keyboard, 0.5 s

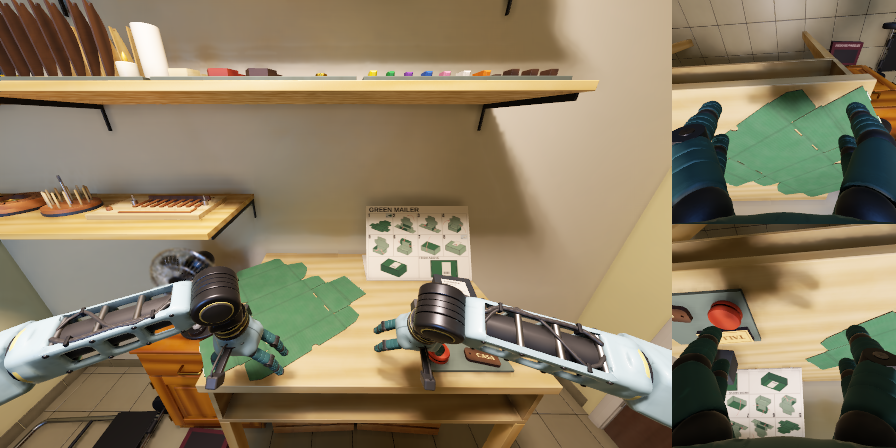R 161 450 352, 4 88 47, -100 0 7, 112, tips 19 -66 131, 19 66 131, -19 66 131, -19 -66 131. L -181 459 317, 2 98 21, -100 0 7, 112, tips 19 66 131, 19 -66 131, -19 -66 131, -19 66 131. Base. Head 4 25. Camera 1440, 0 41 91, 100 0 0

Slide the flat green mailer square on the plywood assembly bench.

R> f1 w2 L> f2 w3 B 92 12 2.2
